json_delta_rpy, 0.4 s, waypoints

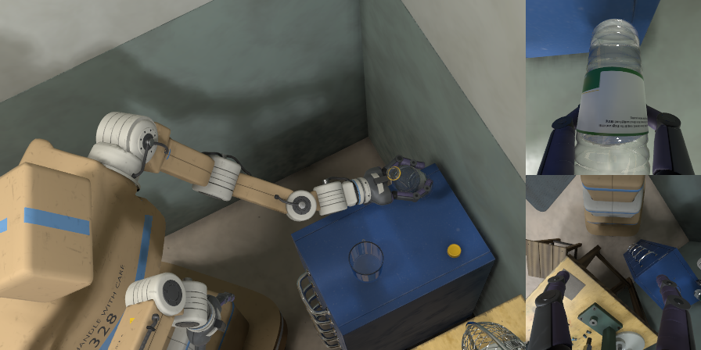R 283 13 338, 0 0 -100, 0 100 0, 126, tips 0 -74 146, 0 74 147. L 552 538 100, 76 60 -27, -62 79 0, 29, tips 0 24 145, 0 -21 145. Camera 685 -157 1810, -27 31 -91, 93 34 -15

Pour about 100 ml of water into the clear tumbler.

{"right": {"position": {"x": 0.3, "y": 0.2, "z": 0.0}}, "left": {"position": {"x": 12.3, "y": 16.6, "z": -5.6}, "rotation": {"roll": -0.1, "pitch": 0.0, "yaw": 0.0}, "grip": 0.11, "thumb": {"thumb_x": 0.0, "thumb_y": -7.1, "thumb_z": -1.0}, "index": {"index_x": 0.0, "index_y": 7.8, "index_z": -0.7}}}
